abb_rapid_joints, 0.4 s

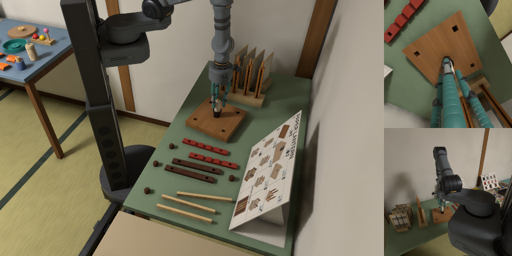R joints -5 50 52 122 0 7 76, 434 -203 116, 0 0 -100, -83 56 0, 39. Torso joints 854. Base. Camera 46 -1245 999, 18 70 -69, 97 -24 0
MoveAbsJ [-5.3,50.4,52.1,121.9,-0.5,7.0,75.9], vmax, fine, tool0;
g_MoveTo 39.2;
Set_torso [853.9];
Set_base [0.0,0.0,0.0];

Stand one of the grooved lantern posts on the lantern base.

MoveAbsJ [-4.8,49.7,46.1,123.7,-2.3,12.0,75.4], vmax, fine, tool0;
Set_base [0.1,0.0,0.0];
